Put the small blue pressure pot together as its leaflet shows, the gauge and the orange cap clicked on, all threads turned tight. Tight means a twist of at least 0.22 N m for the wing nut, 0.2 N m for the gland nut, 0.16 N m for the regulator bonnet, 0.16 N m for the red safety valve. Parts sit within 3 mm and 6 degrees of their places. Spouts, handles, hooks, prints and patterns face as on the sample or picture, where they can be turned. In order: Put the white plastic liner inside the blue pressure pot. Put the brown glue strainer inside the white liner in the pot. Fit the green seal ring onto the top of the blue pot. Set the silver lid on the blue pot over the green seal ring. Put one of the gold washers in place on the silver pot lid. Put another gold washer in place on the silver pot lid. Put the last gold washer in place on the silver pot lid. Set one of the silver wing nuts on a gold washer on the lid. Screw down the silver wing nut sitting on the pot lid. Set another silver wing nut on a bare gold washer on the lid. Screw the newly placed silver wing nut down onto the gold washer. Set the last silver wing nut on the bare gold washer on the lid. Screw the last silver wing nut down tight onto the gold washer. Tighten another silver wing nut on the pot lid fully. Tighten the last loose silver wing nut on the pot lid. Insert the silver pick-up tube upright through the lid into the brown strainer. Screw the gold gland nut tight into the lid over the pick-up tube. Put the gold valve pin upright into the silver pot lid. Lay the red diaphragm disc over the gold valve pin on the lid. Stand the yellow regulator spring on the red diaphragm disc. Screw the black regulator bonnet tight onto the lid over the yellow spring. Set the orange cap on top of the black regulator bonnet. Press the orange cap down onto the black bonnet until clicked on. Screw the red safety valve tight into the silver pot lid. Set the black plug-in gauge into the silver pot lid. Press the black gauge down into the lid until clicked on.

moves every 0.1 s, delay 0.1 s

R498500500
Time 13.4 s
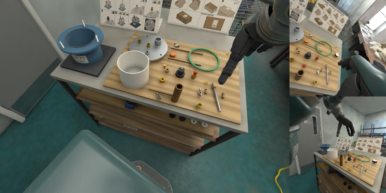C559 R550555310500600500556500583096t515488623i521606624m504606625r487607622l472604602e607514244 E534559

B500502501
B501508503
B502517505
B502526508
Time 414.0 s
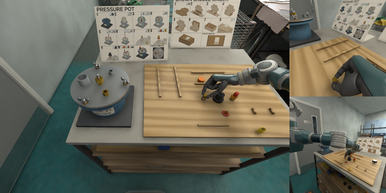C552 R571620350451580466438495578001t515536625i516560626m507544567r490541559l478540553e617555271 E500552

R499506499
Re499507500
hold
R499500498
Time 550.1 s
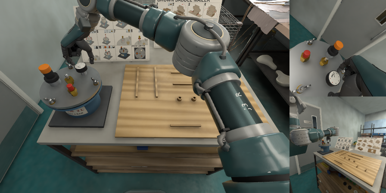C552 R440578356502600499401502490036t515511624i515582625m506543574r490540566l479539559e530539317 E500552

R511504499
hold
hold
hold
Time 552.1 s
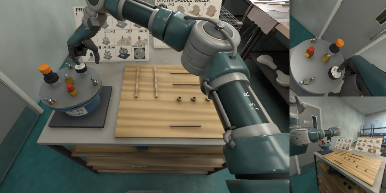C552 R444578356501600498401501489036t515511624i515582626m506543574r490540566l479539559e536539318 E500552

hold
hold
hold
hold
R499493498t500494500i500506499
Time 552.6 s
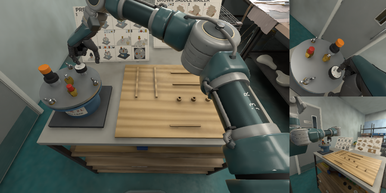C552 R444578356501600498401501489036t515511624i515582626m506543574r490540566l479539559e535539318 E500552

R499484498t500488500i500512499
R501474497501501500500t500484500i500516500
R504468493500504500500
R510467486500509500500e519478496
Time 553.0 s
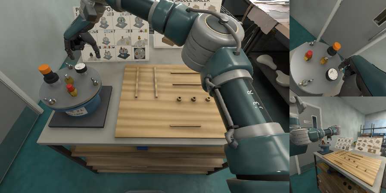C552 R444570355501600499400501491058t515498624i515598626m506543574r490540566l479539559e535536317 E500552

R516471479500513500500e531475495
R520476474500515500500e537476493
R520480473500516500500
R517483476500514500500
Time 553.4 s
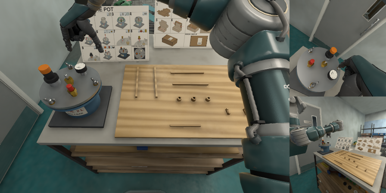C552 R451558347501600499401501511062t515494624i515600626m506543574r490540566l479539559e547526315 E500552

R514486479500512500500
R509490485500509500500
R505494491499505499500
R502497496499502499500
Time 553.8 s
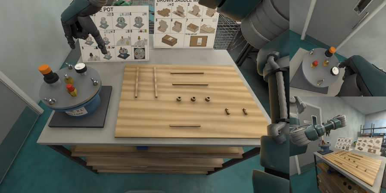C552 R457553340501600499404501527062t515494624i515600626m506543574r490540566l479539559e558518311 E500552

hold
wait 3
R498500499
hold
hold
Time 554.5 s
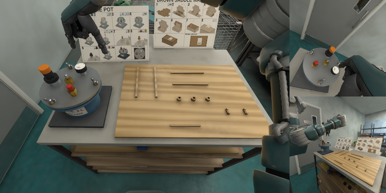C552 R458552339501600498404502528062t515494624i515600626m506543574r490540566l479539559e559517310 E500552

R498500498
hold
hold
R499500499
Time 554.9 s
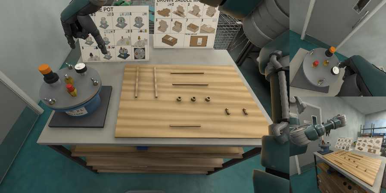C552 R457552339501600498404502528062t515494624i515600626m506543574r490540566l479539559e558517310 E500552

hold
hold
hold
hold
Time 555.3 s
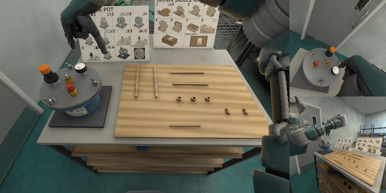C552 R457552339501600498404502528062t515494624i515600626m506543574r490540566l479539559e558517310 E500552

done
